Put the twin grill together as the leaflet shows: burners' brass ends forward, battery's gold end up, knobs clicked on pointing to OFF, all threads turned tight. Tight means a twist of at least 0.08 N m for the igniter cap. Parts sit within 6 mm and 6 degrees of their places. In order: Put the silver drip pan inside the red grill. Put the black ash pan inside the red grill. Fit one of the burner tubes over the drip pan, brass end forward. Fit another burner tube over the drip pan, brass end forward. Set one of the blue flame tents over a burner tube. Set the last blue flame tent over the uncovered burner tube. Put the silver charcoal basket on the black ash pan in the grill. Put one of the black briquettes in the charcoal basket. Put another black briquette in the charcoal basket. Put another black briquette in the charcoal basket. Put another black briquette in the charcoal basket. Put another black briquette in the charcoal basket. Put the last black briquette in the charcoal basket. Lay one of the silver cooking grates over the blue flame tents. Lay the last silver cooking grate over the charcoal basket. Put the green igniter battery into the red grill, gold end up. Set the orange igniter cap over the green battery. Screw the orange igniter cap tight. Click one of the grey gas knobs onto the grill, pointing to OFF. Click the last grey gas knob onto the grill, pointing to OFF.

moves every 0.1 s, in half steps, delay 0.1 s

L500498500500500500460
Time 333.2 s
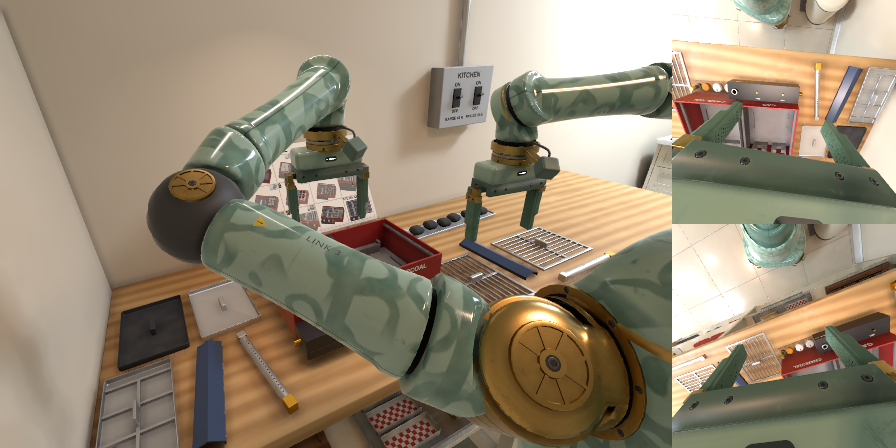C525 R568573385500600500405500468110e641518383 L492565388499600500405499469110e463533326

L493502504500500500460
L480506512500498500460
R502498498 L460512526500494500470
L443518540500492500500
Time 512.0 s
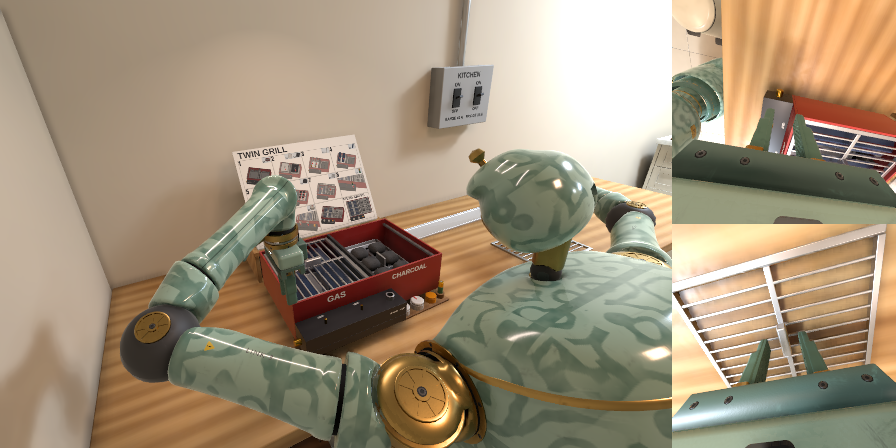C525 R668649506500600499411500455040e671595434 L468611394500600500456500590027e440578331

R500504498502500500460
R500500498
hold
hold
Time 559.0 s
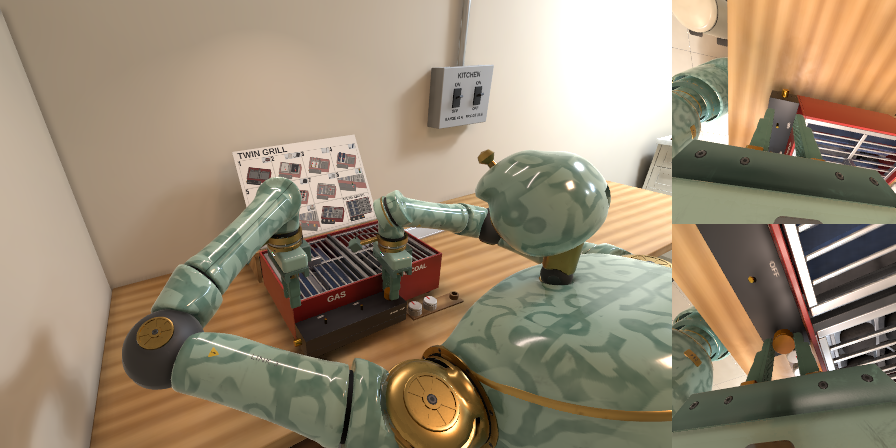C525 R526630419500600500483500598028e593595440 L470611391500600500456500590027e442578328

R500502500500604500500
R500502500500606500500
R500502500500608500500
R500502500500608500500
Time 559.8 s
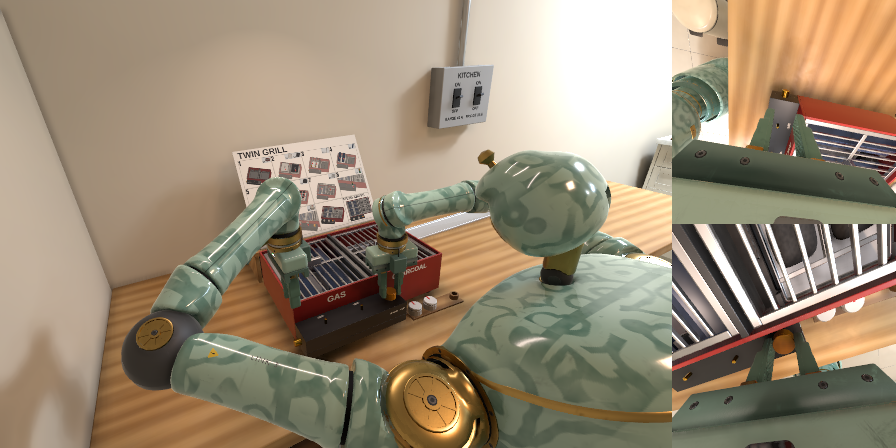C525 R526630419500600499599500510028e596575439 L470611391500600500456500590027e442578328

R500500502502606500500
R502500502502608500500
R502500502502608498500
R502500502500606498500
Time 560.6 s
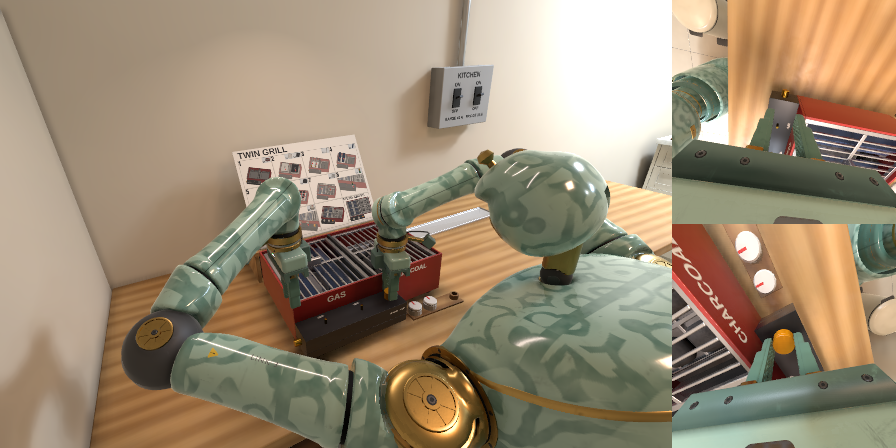C525 R526631419500600499502499400028e596556430 L470611391500600500456500590027e442578328

R502498502500606500500e493470477
R502498500500606500500e497482486
R502498500500606498500e497496496
R502498500500608498500e500500500
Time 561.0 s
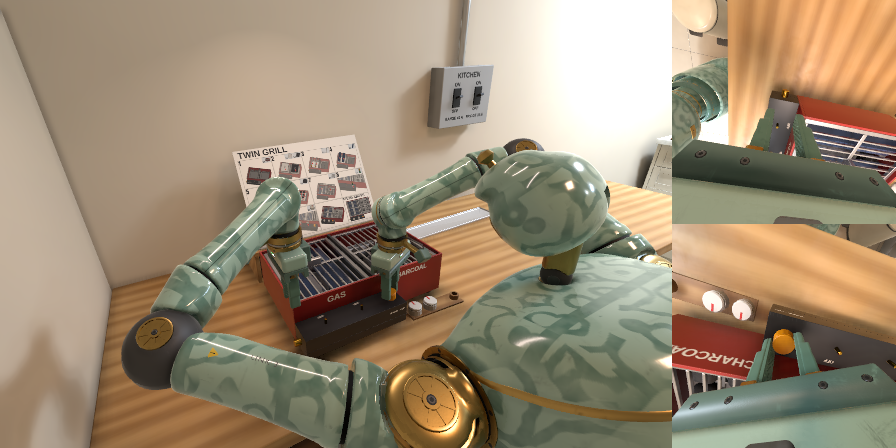C525 R526631419500600500428500430028e595552427 L470611391500600500456500590027e442578328

R502498500500608500500e500502502
R502498500500598500500e505504505
R502498500500560500500
R502498500500520500500
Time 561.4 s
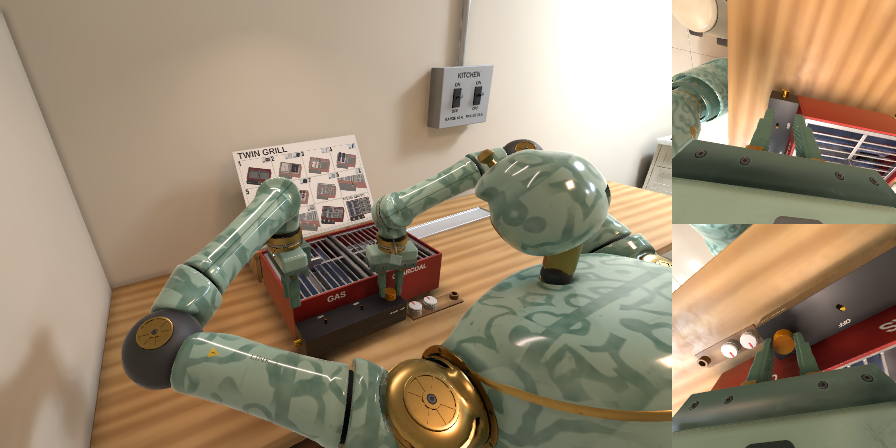C525 R526631419500600500400500491028e595552428 L470611391500600500456500590027e442578328

R502498500500504500500
hold
R500498500500500500511
hold
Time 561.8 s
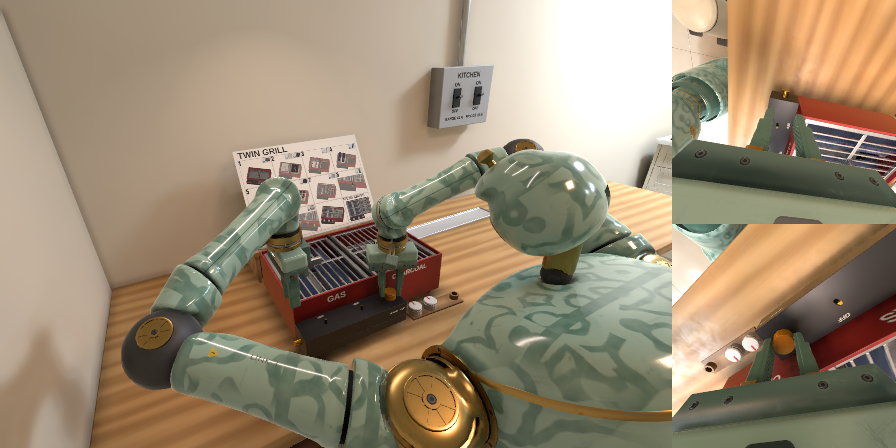C525 R526631419500600500400500493039e595552427 L470611391500600500456500590027e442578328

R502496498500496500500
R502486498500480500500
R502478498500458500496
R502482498500428500500
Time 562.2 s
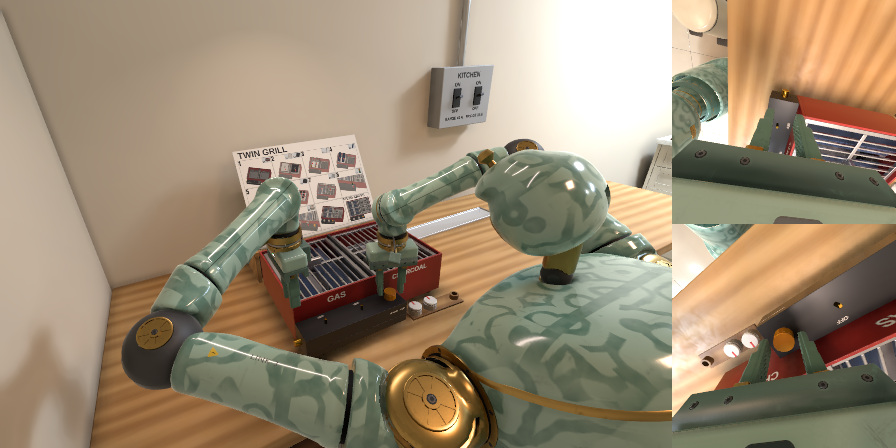C525 R526628419500600500403500476037e596553428 L470611391500600500456500590027e442578328

R500490500502400500500
R500498500502390500500
R502500500500388500500
R502500498500386498500
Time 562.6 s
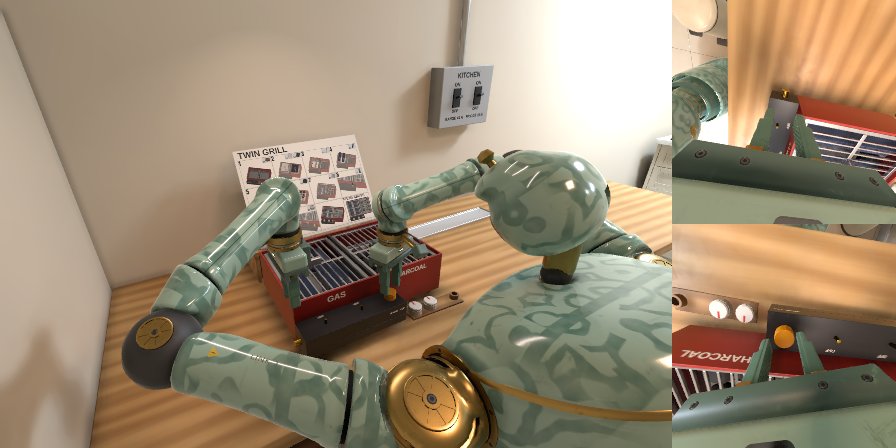C525 R526627419500600500460500408035e597562434 L470611391500600500456500590027e442578328

R502500498500386498500
R500500500500388500500
R500500500500388500500
R502502498500388500500
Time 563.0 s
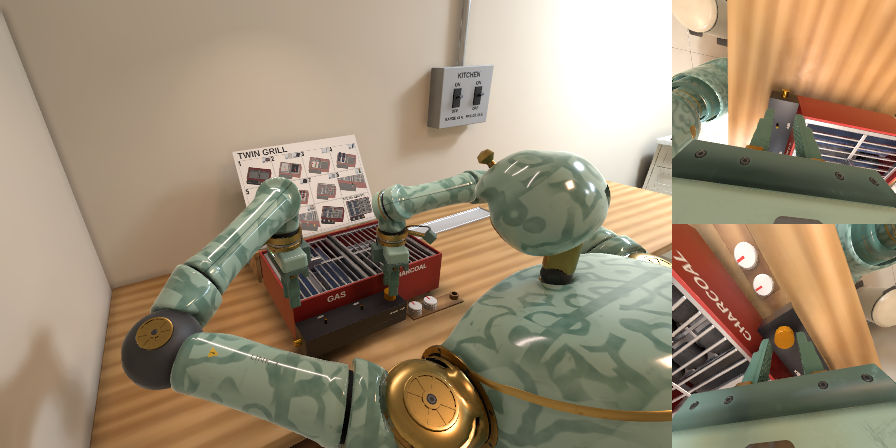C525 R526627419500600499535499406035e596573438 L470611391500600500456500590027e442578328

R500500498500388500500
R500500498500388500500
R502500498500388500500e491552506
R502500498500388500500
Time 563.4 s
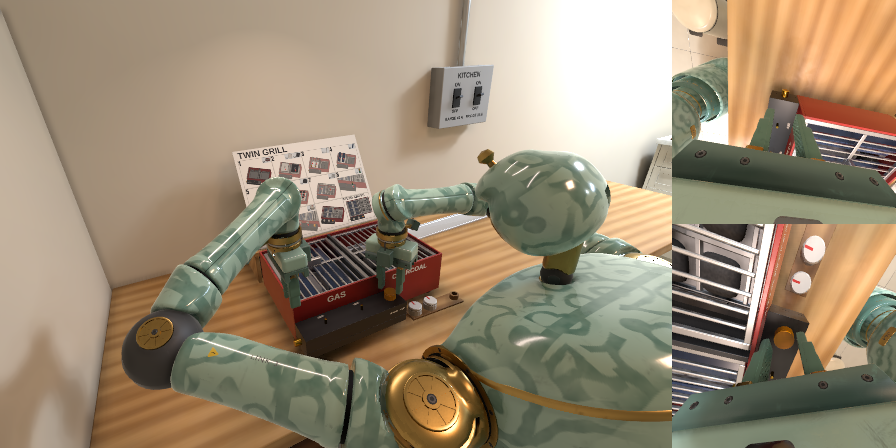C525 R526627419500600499597500476035e595584440 L470611391500600500456500590027e442578328

R500500500500388500500
R500500500500388500500
R502500498500388500500
R502500498500388502500e496520499
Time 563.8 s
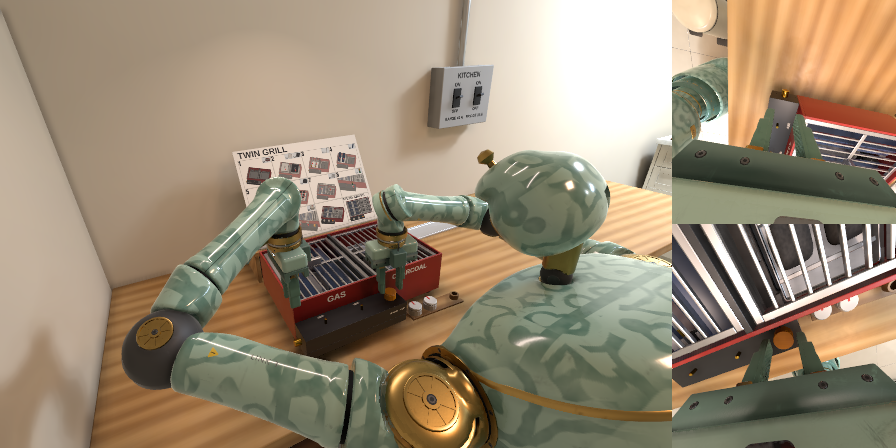C525 R526627419501600499587500550035e592593440 L470611391500600500456500590027e442578328

R500500500500388502500e500502500
R502500500500386500500e500498500
R502500498502386500500e500500500
R502500498508388500500e500502500
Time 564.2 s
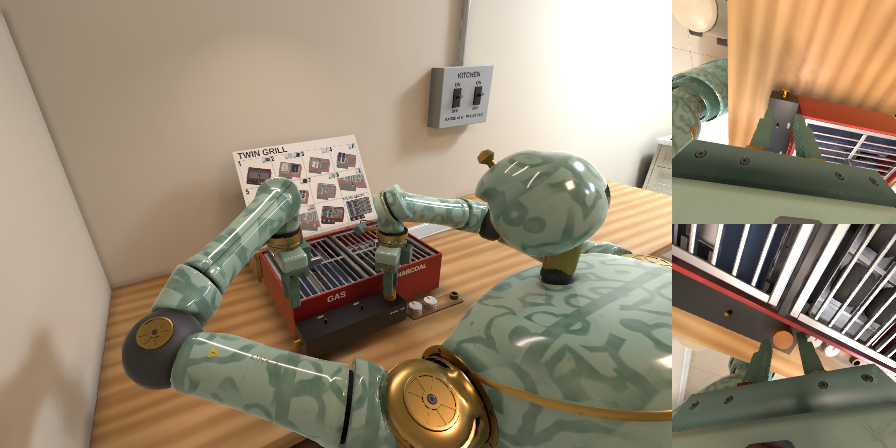C525 R526627419500600500518500598035e592593440 L470611391500600500456500590027e442578328

R500500500515396503500e504502501
R500500500511436504500
R502500498502478502500
hold
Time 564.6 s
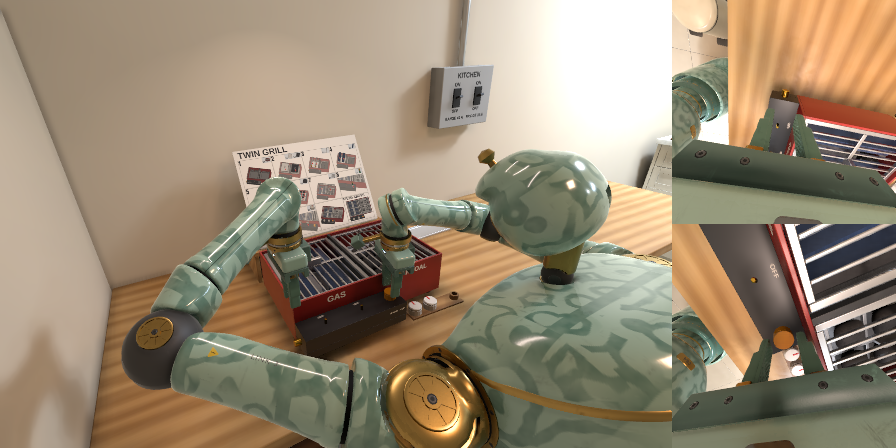C525 R526627419496600507468493594035e593595440 L470611391500600500456500590027e442578328

hold
hold
R502508500502502500500
R500516500500502498500
R500516498493500495500
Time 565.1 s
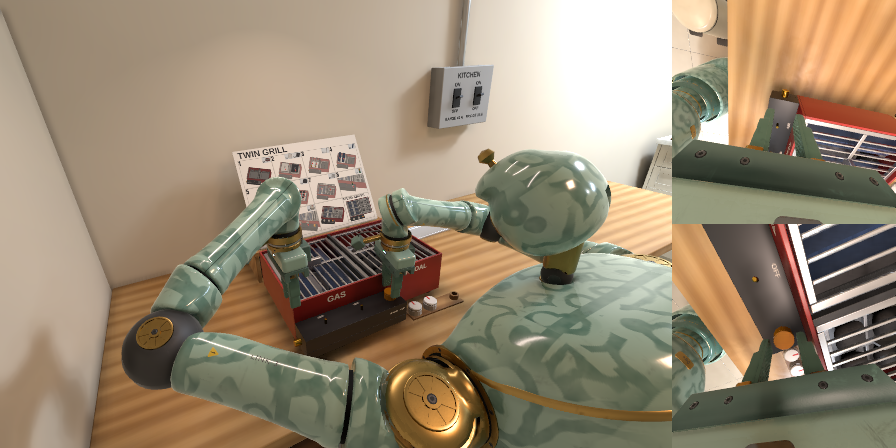C525 R526629419497600507468492595035e593596440 L470611391500600500456500590027e442578328

R502510498487500495489
hold
R502500498496500499500
hold
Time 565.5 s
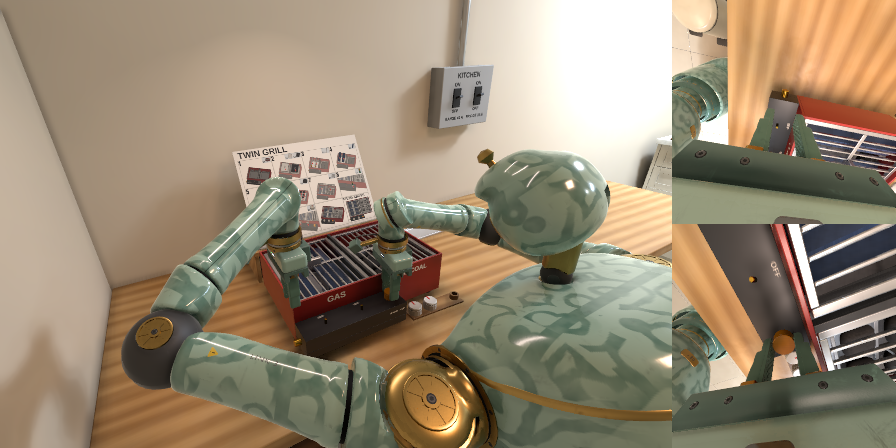C525 R526631419500600501468499595028e593597440 L470611391500600500456500590027e442578328

R502500498500508500495
R502500498500546500500
R502500498500586500500
R502500500500604500500
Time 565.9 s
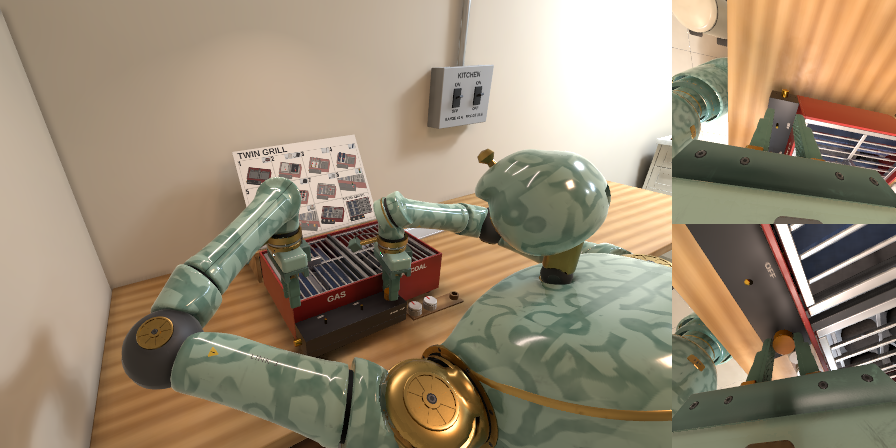C525 R526631419500600500492500600028e594593440 L470611391500600500456500590027e442578328

R502500500500608498500
R502500500500610498500
R502500500500610500500
R502500500502608500500
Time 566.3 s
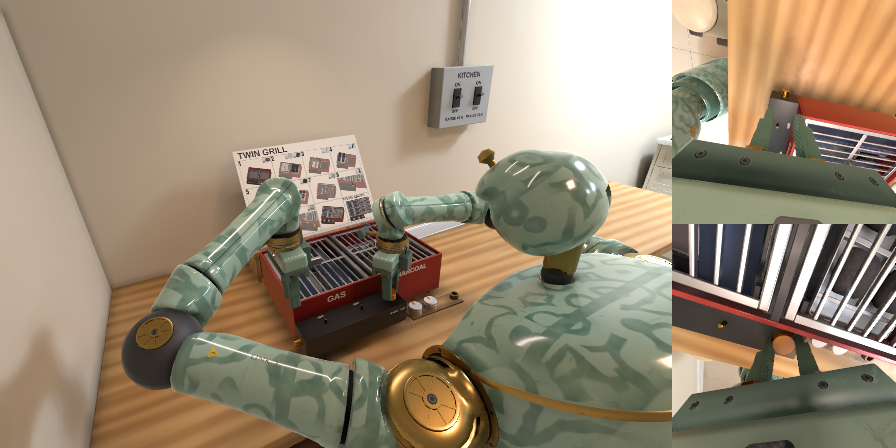C525 R526631419500600500568500573028e595582440 L470611391500600500456500590027e442578328

R502500500502608500500
R502500500500606500500
R502498500500606500500
R502498500500608500500
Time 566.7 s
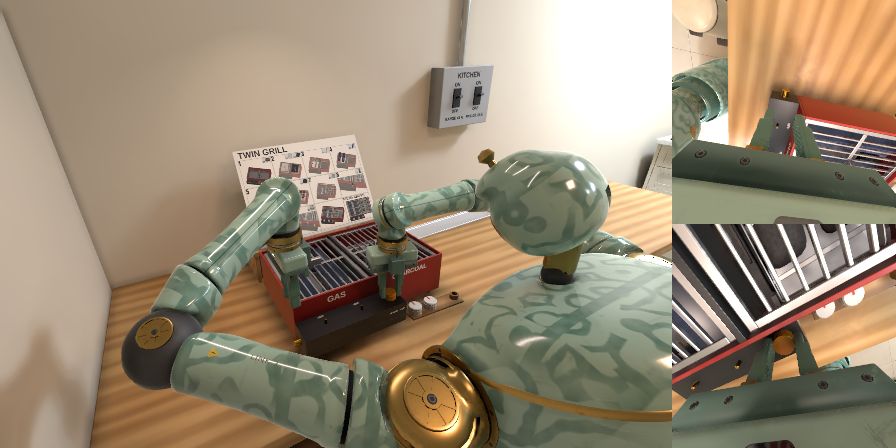C525 R526631419500600500600500499028e596572438 L470611391500600500456500590027e442578328

R502498500500608500500
R502498500500608500500
R502498500500606498500
R502498500500606498500
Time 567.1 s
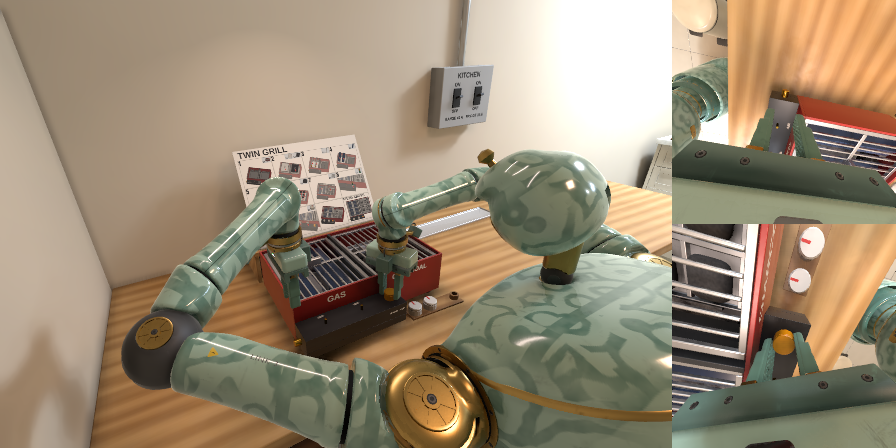C525 R526631419500600500567500426028e596563434 L470611391500600500456500590027e442578328

R502498500500608500500
R502498500500608500500
R502498500500608498500
R502496500500608498500e491472477
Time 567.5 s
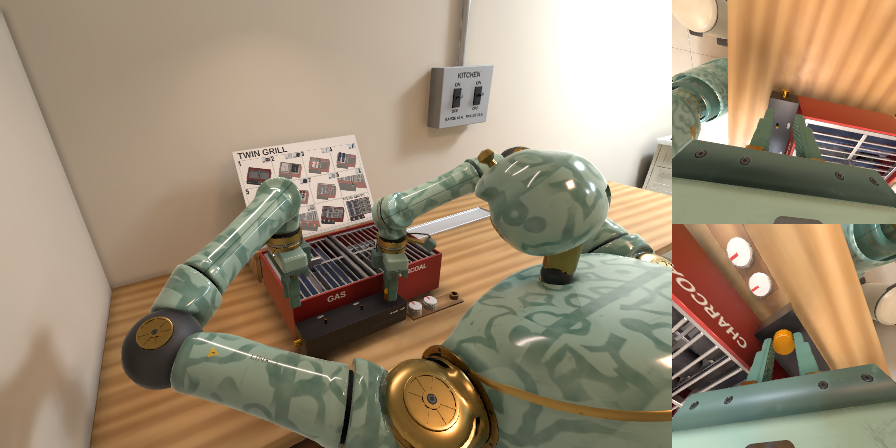C525 R526631419500600500480500402028e595554429 L470611391500600500456500590027e442578328

R502496500500606500500e498490492
R502496500500606500500e497494495
R502496500500606500500e497494495
R502496500500608500500e502498500
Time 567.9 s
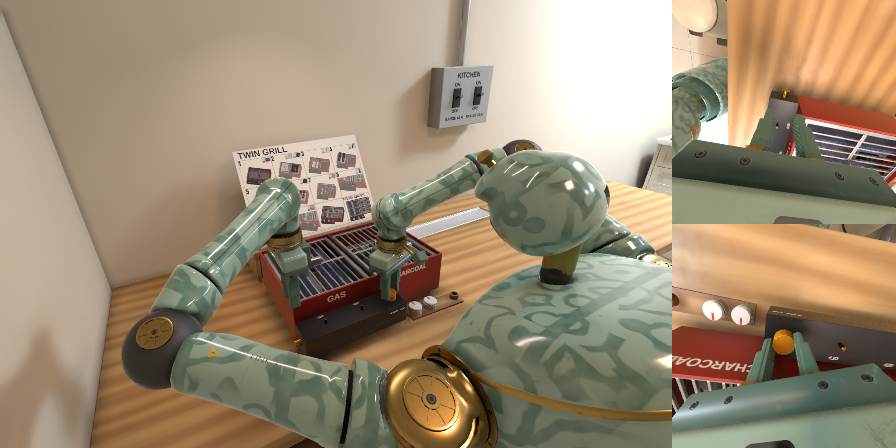C525 R526631419500600500420500440028e594552427 L470611391500600500456500590027e442578328

R502496500500600500500e501504504
R502496500500562500500
hold
R502496500502502500500
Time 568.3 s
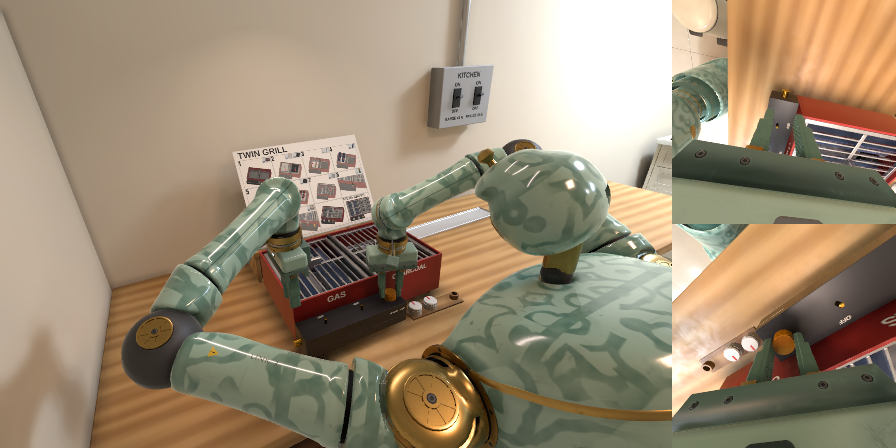C525 R526631419500600500400500493028e595552427 L470611391500600500456500590027e442578328

hold
R502496500500500500500
R502496500500500500511
hold
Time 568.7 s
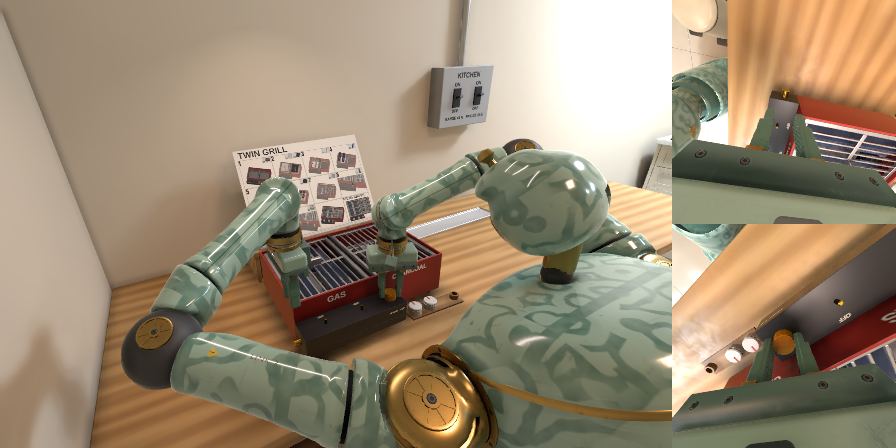C525 R526631419500600500400500494031e595552427 L470611391501600500456500590027e442578328

R500498498
R500500498
R502498498500498500500
R502486498500480500500
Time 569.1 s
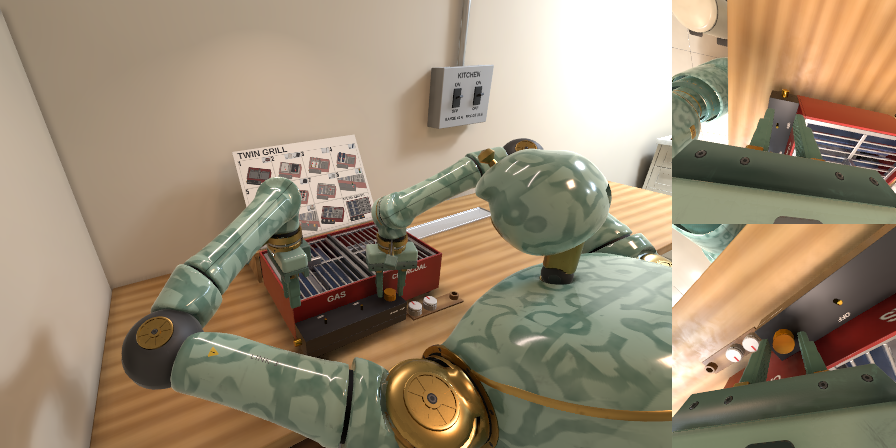C525 R526631419500600500400500493039e595552427 L470611391500600500456500590027e442578328

R502476500500458500496
R500482500500432500500
R500492498500410500500
R502498498500400500500
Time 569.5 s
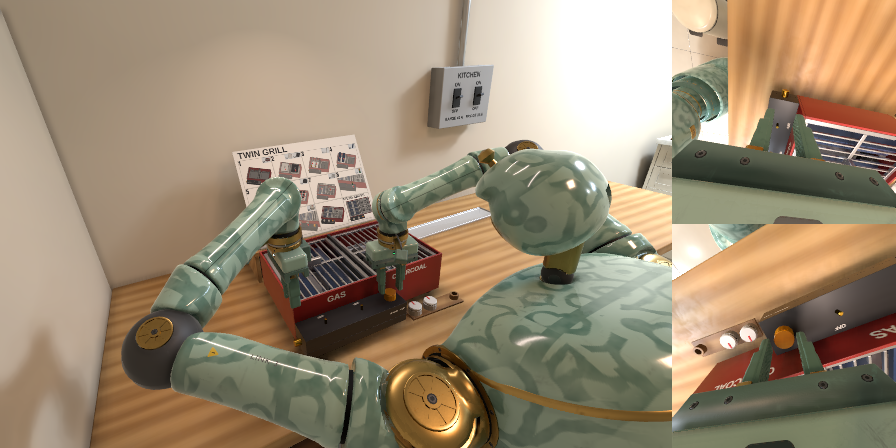C525 R526627419500600500411500454035e596556431 L470611391500600500456500590027e442578328

R502500500502398500500
R502502500506398499500
R502502500508404500500
R500502498504442501500
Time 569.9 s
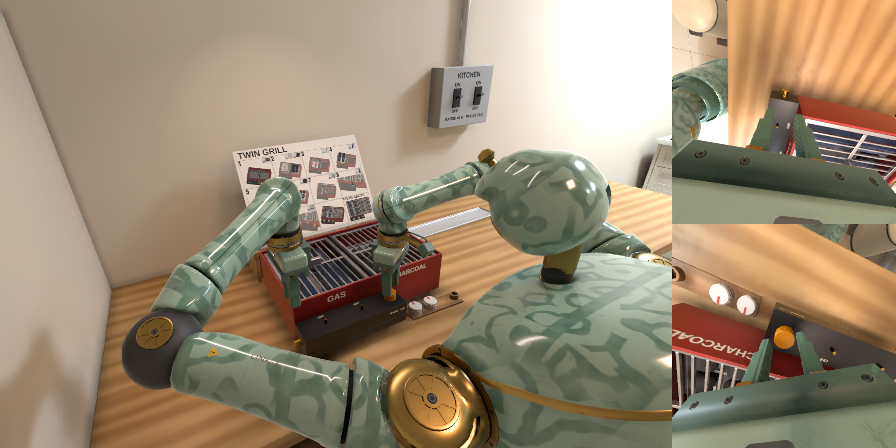C525 R526628419499600502469502405035e597565436 L470611391500600500456500590027e442578328

R500500498502482500500
hold
hold
hold
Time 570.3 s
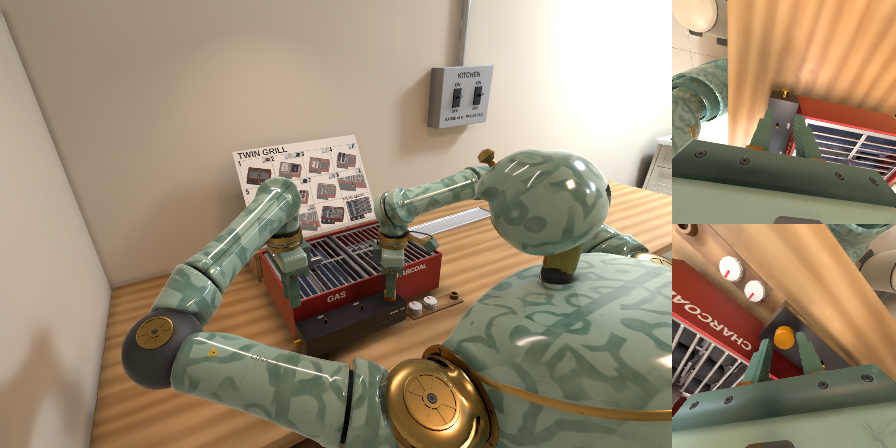C525 R526628419499600504485503401035e597566436 L470611391500600500456500590027e442578328

R500502500
R500504500
R500510500
R500514498498500500500
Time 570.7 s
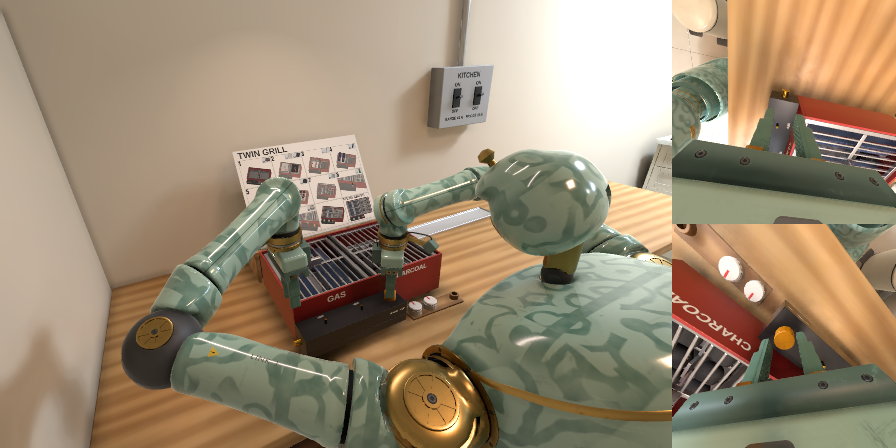C525 R526629419499600504485504401035e597567436 L470611391500600500456500590027e442578328

R502512498496500499500
R502508500493500497489
R500504500
R500502500
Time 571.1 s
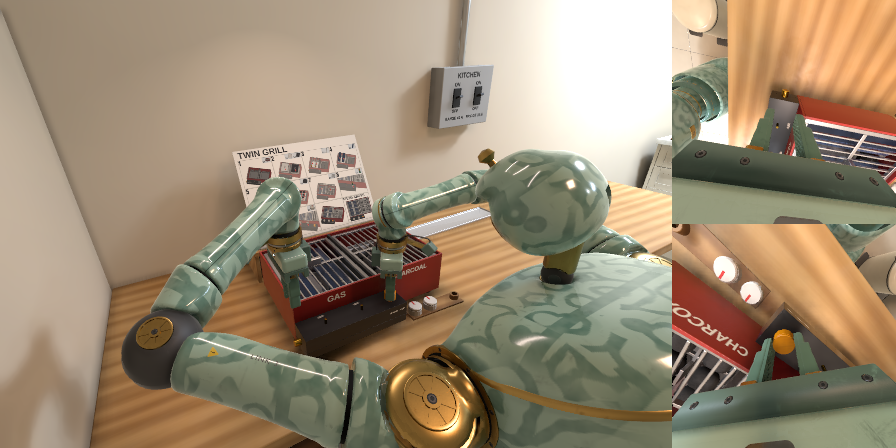C525 R526631419500600500485500401028e596569437 L470611391500600501456500590027e442578328

hold
R500502500500508500495
R500502500500546500500
R500502500500588500500
